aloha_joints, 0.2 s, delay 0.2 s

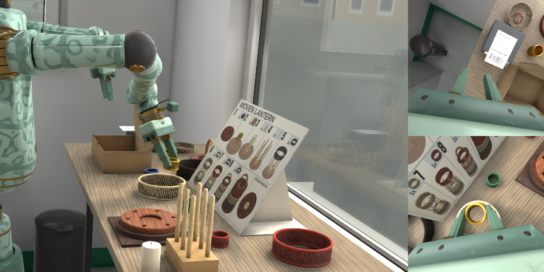R joints 105 21 -120 104 96 -98 159, 507 -158 100, 38 -36 -85, -66 -75 2, 43. L joints 107 86 -101 115 109 -94 70, 426 447 181, 24 5 -97, 20 -98 0, 35. Torso joints 361. Base. Camera 53 -1768 535, 31 93 -21, 95 -30 8
[1.866, 1.495, -1.765, 2.009, 1.907, -1.646, 1.227, 0.32, 1.831, 0.365, -2.099, 1.813, 1.674, -1.707, 2.782, 0.39, 0.361, 0.000, 0.000, 0.000]

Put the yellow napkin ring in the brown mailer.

[1.866, 1.496, -1.765, 2.008, 1.907, -1.645, 1.225, 0.32, 1.853, 0.161, -2.021, 1.800, 1.743, -1.731, 2.753, 0.32, 0.361, 0.000, 0.000, 0.000]
